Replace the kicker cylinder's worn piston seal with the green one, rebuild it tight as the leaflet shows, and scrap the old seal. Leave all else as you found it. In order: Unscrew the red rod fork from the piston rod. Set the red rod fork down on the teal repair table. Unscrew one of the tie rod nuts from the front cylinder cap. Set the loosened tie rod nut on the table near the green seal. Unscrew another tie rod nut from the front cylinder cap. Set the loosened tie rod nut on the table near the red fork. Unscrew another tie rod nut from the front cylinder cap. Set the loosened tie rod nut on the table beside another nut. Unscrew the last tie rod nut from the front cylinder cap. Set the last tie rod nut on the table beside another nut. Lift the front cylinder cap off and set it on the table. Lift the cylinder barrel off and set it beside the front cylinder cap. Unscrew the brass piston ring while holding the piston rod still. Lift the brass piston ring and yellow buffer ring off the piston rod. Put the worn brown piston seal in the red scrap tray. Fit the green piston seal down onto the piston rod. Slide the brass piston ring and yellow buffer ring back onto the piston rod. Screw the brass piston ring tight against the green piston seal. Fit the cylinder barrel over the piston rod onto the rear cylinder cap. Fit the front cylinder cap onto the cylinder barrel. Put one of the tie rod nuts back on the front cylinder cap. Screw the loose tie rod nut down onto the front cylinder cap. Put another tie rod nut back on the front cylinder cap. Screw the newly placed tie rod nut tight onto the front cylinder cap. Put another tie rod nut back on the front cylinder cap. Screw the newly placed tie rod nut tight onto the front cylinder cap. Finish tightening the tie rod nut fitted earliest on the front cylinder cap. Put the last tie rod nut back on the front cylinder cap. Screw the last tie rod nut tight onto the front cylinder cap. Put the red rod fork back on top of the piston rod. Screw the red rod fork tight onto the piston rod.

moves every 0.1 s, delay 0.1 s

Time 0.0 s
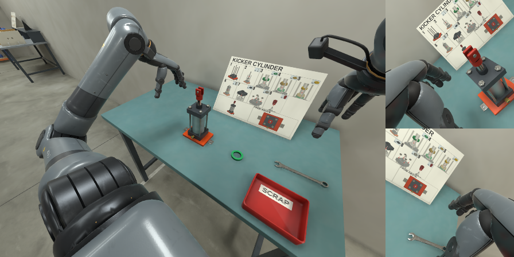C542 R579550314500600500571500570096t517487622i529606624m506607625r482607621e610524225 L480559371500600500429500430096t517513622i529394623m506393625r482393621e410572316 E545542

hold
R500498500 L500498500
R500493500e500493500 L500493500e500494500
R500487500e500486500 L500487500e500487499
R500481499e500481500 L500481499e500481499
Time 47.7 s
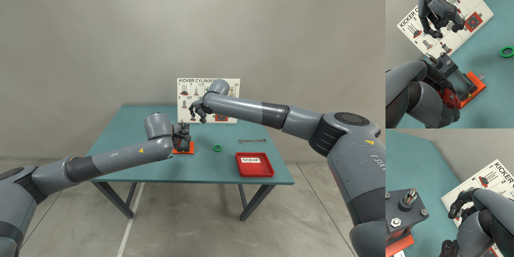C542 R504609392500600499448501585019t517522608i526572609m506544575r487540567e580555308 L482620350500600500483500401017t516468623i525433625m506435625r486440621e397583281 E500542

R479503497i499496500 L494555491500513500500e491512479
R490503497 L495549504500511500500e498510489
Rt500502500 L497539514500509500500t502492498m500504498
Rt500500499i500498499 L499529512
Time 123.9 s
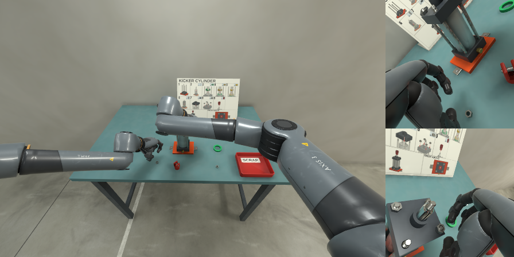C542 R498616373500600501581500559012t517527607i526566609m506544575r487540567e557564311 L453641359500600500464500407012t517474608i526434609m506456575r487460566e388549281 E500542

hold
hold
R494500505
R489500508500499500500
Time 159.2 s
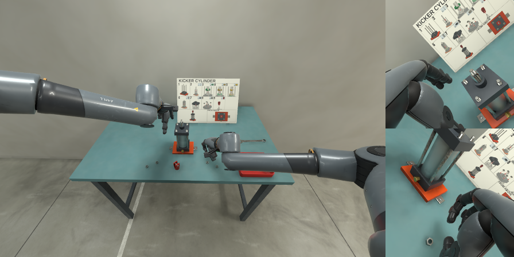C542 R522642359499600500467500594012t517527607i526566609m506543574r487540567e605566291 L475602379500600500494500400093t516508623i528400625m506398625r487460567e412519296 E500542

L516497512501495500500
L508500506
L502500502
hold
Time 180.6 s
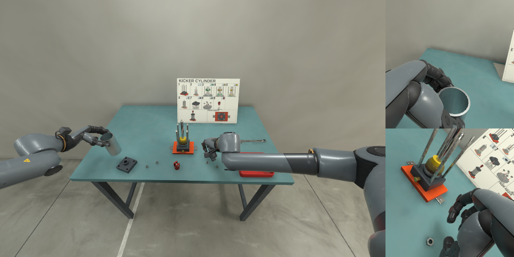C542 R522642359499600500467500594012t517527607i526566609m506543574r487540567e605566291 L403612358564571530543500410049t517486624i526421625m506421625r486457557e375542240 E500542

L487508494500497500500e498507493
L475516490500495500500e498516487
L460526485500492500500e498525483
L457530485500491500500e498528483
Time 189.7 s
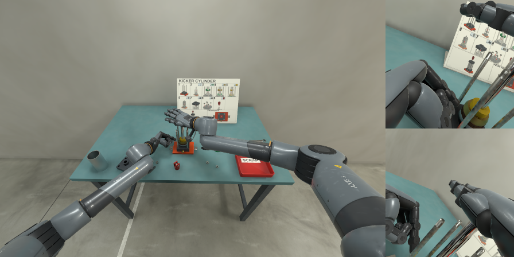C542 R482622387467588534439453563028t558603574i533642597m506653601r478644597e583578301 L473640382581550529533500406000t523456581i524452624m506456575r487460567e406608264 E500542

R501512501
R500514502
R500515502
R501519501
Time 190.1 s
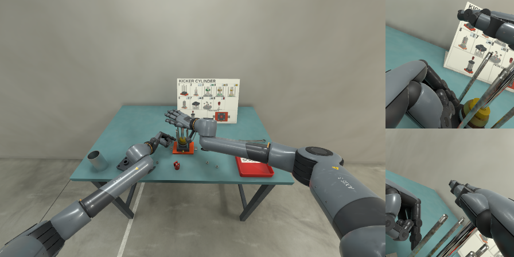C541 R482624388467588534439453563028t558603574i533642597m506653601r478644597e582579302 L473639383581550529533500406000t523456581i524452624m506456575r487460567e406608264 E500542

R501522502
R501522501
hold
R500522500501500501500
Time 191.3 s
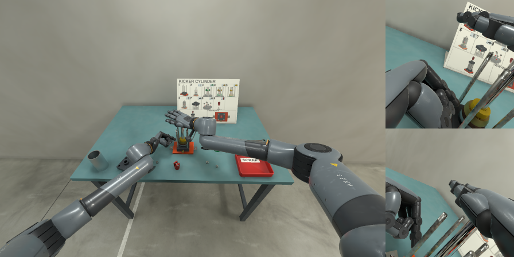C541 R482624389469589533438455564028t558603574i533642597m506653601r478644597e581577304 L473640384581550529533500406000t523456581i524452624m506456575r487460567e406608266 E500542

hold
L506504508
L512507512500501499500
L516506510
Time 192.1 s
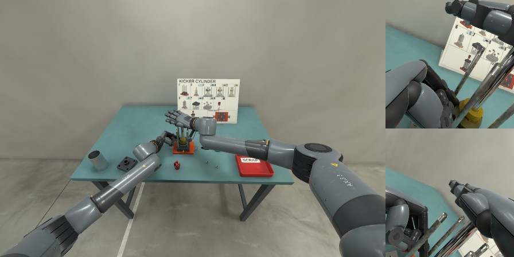C541 R483624389468589533438455564028t558603574i533642597m506653601r478644597e582577304 L480641386582550529533500406000t523456581i524450625m506456575r487460567e413611268 E500542

L512501493i500504499e501504494
R500521499 L513502491e501505493
L513502489i499507498
R500521499 L513502489
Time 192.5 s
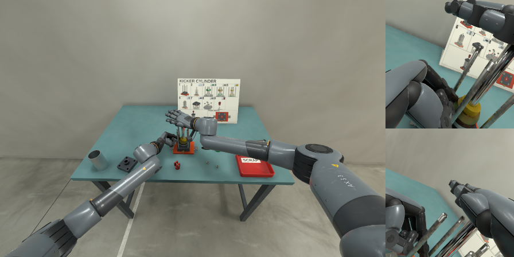C541 R483624389468589533438454564028t558603574i533642597m506653601r478644597e582577303 L480641383581550530534500406000t523456581i525440627m506456575r487460567e412612265 E500542

L513502490i499515496
L512502490i498519495
L512502490i498523494
R500521499 L513502491i498525493
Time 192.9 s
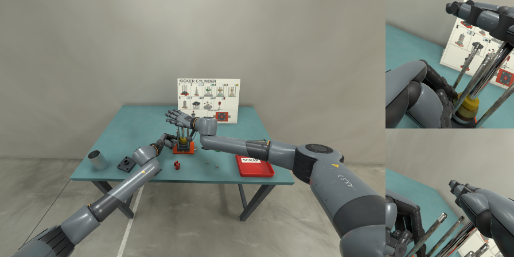C541 R483624389468589533438454564028t558603574i533642597m506653601r478644597e583577303 L479641380581550531535500406000t523456581i525437628m506456575r487460567e412613262 E500542

L514502493i498525492
L515502496i498526491
L515502498i498526491
L511503500i498525490
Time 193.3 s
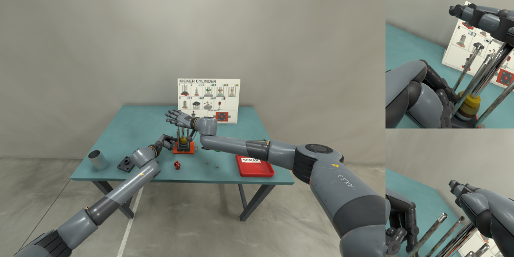C541 R483624389468589533438454564028t558603574i533642597m506653601r478644597e583577303 L479640379581550531535501406000t523456581i524452624m506456575r487460567e411613261 E500542

L504504504i498520490
L498504505
R500521499 L494504507
L494504516
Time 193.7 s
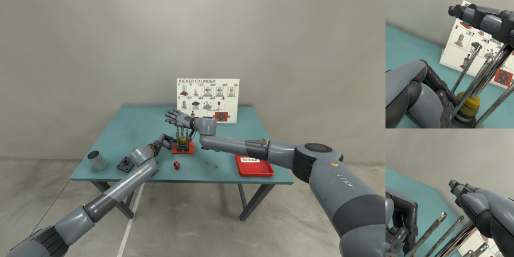C541 R482624389468589533438455564028t558603574i533642597m506653601r478644597e581577304 L477640381582549529533501406000t523457581i523458622m506456575r487460567e408610263 E500542

R499521500 L497503523i499514492
R498521501 L506502519i500501499
L514502508499499500500i500495502
R499521499 L511502496i501493503
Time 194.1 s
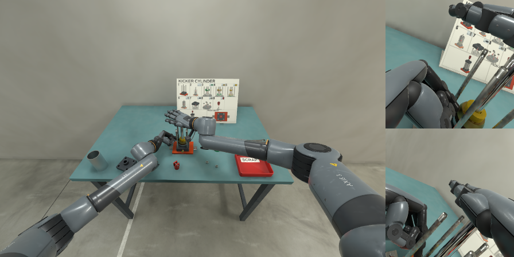C541 R482624389469589533438455564028t558603574i533642597m506653601r478644597e581577304 L478640387582550529533500406000t523457581i523459621m506456575r487460567e411609269 E500542

L508503487i501493503
R499521499 L508504483i500497501
R500521500 L508504484500501500500i500498501
R501521500 L501504492i500503499
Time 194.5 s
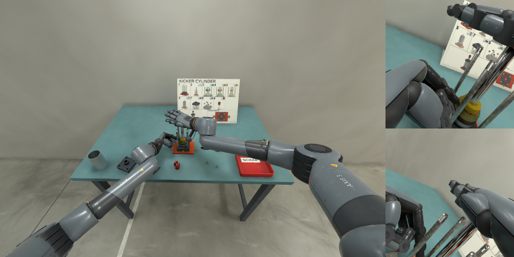C541 R482624389468589533438454564028t558603574i533642597m506653601r478644597e582577304 L478640381581550530534501406000t523456581i524443627m506456575r487460567e410612263 E500542

L493505503i499508498
L493505516
L498503524i499508497
L508502519i500504499
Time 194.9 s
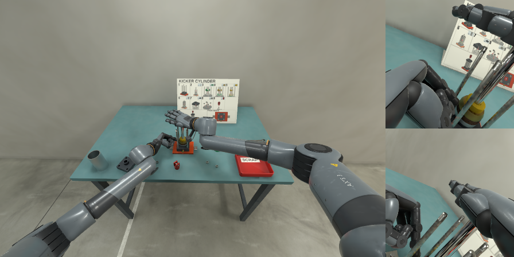C541 R482624389468589533438454564028t558603574i533642597m506653601r478644597e581577304 L476641385582549529533501406000t523456581i524451624m506456575r487460567e409609267 E500542

R500521500 L515501508
R499521499 L510501496i500502499e503503497
L505501487i500502499e497503489
R500521500 L506501484i500502499e498506485
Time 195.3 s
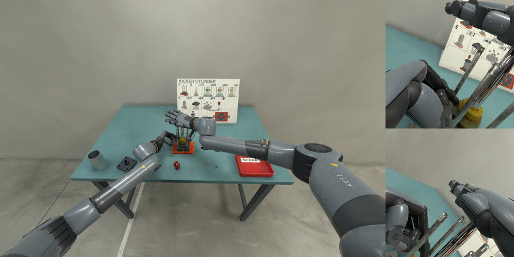C541 R482624389468589533438454564028t558603574i533642597m506653601r478644597e582577303 L479641384581550530534500406000t523456581i524445626m506456575r487460567e411610266 E500542

L506502484i499506498e498507485
L500502491i499510497e494501492
L493502500i499515496e490494499
L493502503i499515496e492493502
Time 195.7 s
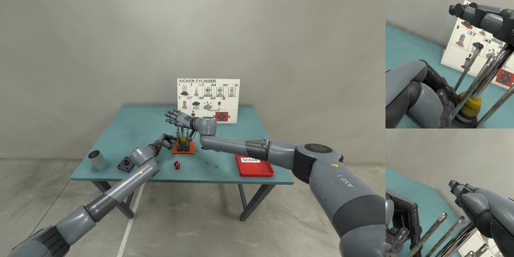C541 R482624389468589533438454564028t558603574i533642597m506653601r478644597e581577304 L477640381582549530534501406000t523456581i524449625m506456575r487460567e408611263 E500542

Li499508497e496496501
L498502503i500501500
L499502503
R499521500 L499502505
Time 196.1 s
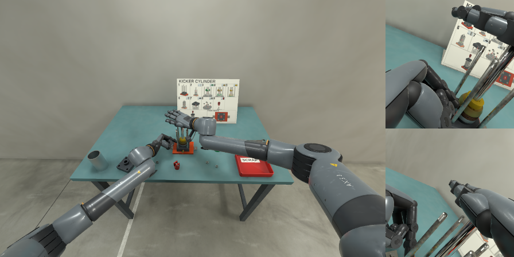C541 R482624389469589533438455564028t558603574i533642597m506653601r478644597e581577304 L476641381582549529533501406000t523456581i523453624m506456575r487460567e407610263 E500542

L499503514499500500500
L500504523
L508503519499500501500
L515503508
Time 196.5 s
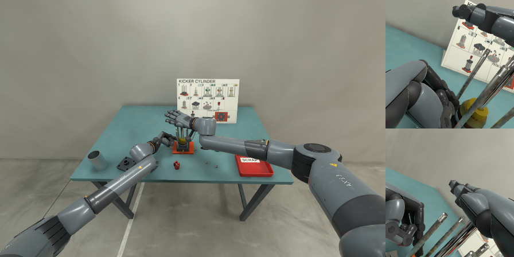C541 R482624389468589533438454564028t558603574i533642597m506653601r478644597e581577304 L477641387582550529533500406000t523456581i523453624m506456575r487460567e409608269 E500542

L511502496
L504502487i500501500
R500521499 L505502483
R500521499 L506502484500501499500i500505498
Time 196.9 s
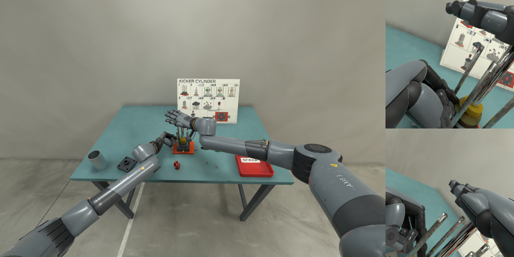C541 R483624389468589533438454564028t558603574i533642597m506653601r478644597e582578303 L478641383581551529534500406000t523456581i524445626m506456575r487460567e410611265 E500542

L499503492i499510497
L492503502i499515495
L493502515i499514495
L498502524i500505498
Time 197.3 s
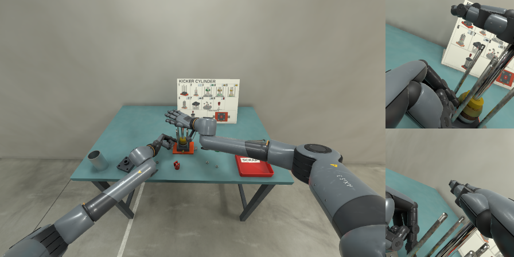C541 R482624389468589533438454564028t558603574i533642597m506653601r478644597e581577304 L476641383582550529533500406000t523456581i523456623m506456575r487460567e408609265 E500542

L508502519i500498501
L515503508
L510502496i500498501
L504502487
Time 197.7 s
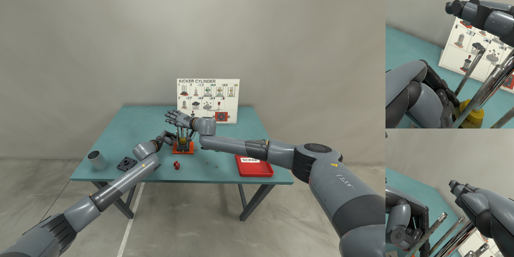C541 R482624389469589533438455564028t558603574i533642597m506653601r478644597e581577303 L479641386582550529533500406000t523456581i524449625m506456575r487460567e411610268 E500542

L504502483i500504499
L505503484i499508497
L500503492i499510497
L493503502i499507498
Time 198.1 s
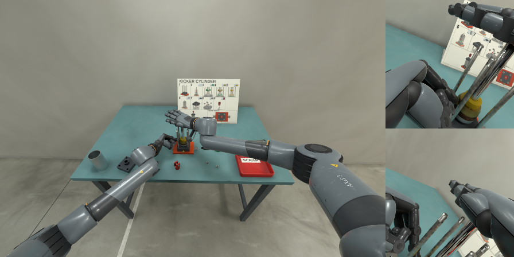C541 R483624389468589533438454564028t558603574i533642597m506653601r478644597e582577304 L478641381581550529534500406000t523456581i524451625m506456575r487460567e409611263 E500542

L493502516i500506498
L497502525i500502499
L508502519i500501500
L515502508
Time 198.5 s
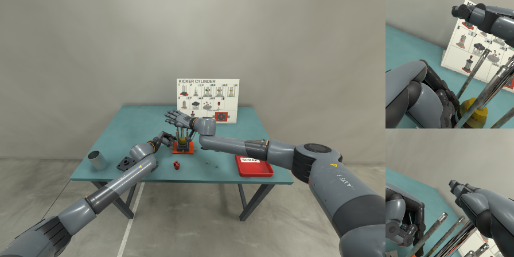C541 R482624389469589533438455564028t558603574i533642597m506653601r478644597e581577303 L477641387582550529533500406000t523456581i523453624m506456575r487460567e410609269 E500542

R500521499 L510502495
L504502487
L504502484i500503499
R500521500 L505502484i499509497
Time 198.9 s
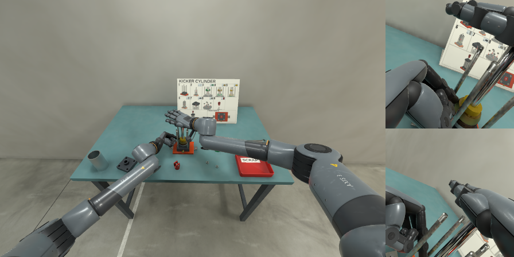C541 R482624389468589533438454564028t558603574i533642597m506653601r478644597e582577303 L478641383581550529534500406000t523456581i524444627m506456575r487460567e411611265 E500542

L499503491i499512496
L493503502i499514495
L493503516i499513496
L497502525i500504499
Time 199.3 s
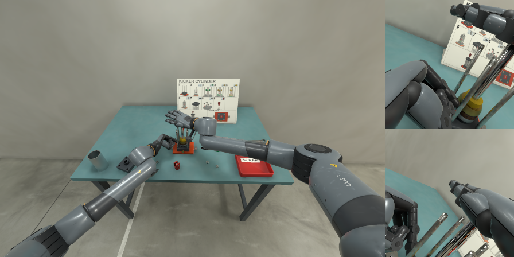C541 R482624389468589533438454564028t558603574i533642597m506653601r478644597e581577304 L476641383582550529533500406000t523456581i523456622m506456575r487460567e408610265 E500542

L508502519e506495518
L515502508i500499501e509502508
R500521499 L510502496i500499500
L504502487
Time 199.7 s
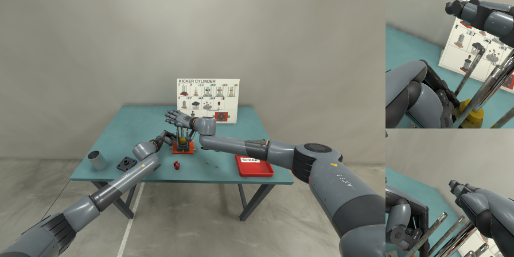C541 R482624389469589533438454564028t558603574i533642597m506653601r478644597e581577304 L479641386582550529533500406000t523456581i524450625m506456575r487460567e411609268 E500542

L504502483i500502499
R500521500 L505502484i499510497
L499502492
L492502500i499516495
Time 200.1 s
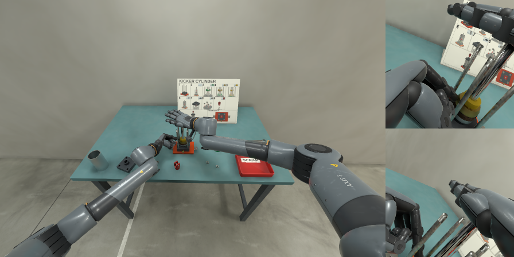C541 R483624389468589533438454564028t558603574i533642597m506653601r478644597e582577303 L478641381581550529534500406000t523456581i524444626m506456575r487460567e409611263 E500542

L492502503i499514495
Li500504498
R500521500
Li500499501
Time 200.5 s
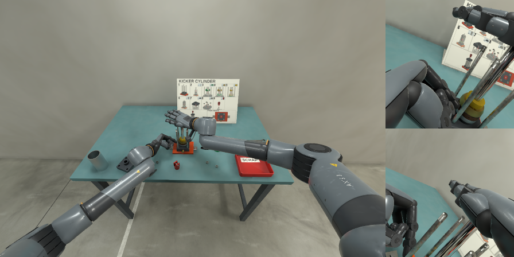C541 R482624389469589533438455564028t558603574i533642597m506653601r478644597e581577304 L475641381582550529533500406000t523456581i523456622m506456575r487460567e407610263 E500542

R500521500
R499521500 L499502503i500499501
L500503509i500499500
L501503520
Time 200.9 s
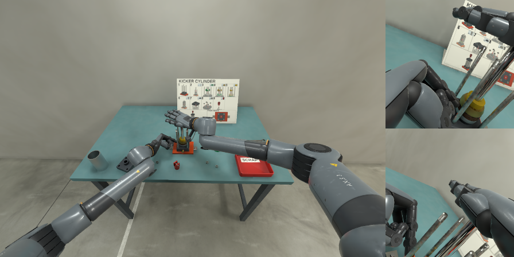C541 R482624389469589533438455564028t558603574i533642597m506653601r478644597e581577304 L475641382582550529533500406000t523456581i523453624m506456575r487460567e407609264 E500542

L506502522
L513502514i500499500
L514503502
L507502491
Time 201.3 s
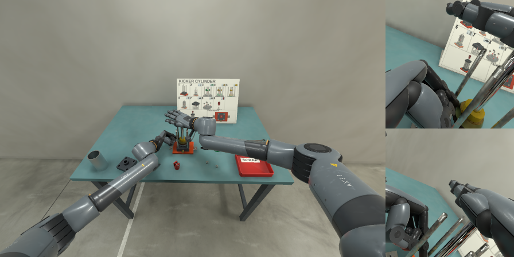C541 R482624389468589533438454564028t558603574i533642597m506653601r478644597e581577304 L479641387582550529533500406000t523457581i524452624m506456575r487460567e411609269 E500542

R500521500 L506502485i500499500
L507502483i500502499
L504502487i500503499
L497502496i499506498
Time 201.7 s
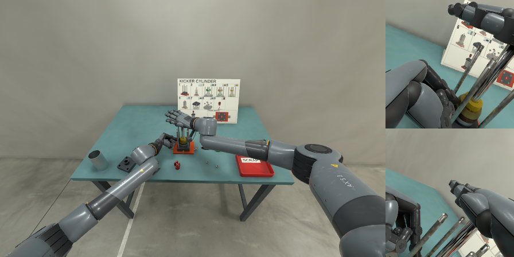C541 R483624389468589533438454564028t558603574i533642597m506653601r478644597e582578303 L478641381581550530534500406000t523456581i524448625m506456575r487460567e410612263 E500542

R500521499 L494502509i499507498
L495503522
L502503523i500501500
L512503514
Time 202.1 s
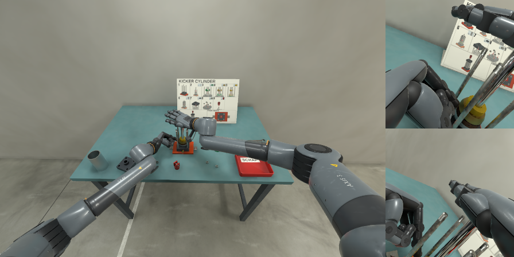C541 R482624389469589533438454564028t558603574i533642597m506653601r478644597e581577304 L477641386582550529533500406000t523456581i523453624m506456575r487460567e410609268 E500542

R500521500 L513502502i500501500
R499521500 L506501491i500501500
R499521500 L505502484
R500521499 L507502483i500505499e497506485
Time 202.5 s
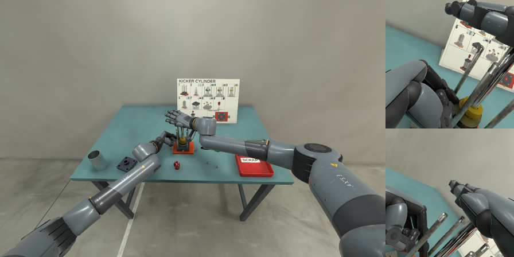C541 R482624389468589533438454564028t558603574i533642597m506653601r478644597e581577303 L478641384581550529534500406000t523456581i524446626m506456575r487460567e411611265 E500542

L504502487
L496502496i499511497
L493502508i499516495
L495502521
